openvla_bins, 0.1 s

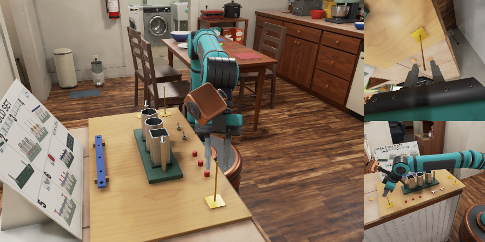R 83 105 692, -5 99 -14, 100 4 -7, 31. Base. Camera 537, -1 -89 -45

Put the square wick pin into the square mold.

128 128 128 128 128 128 0 128 128 128
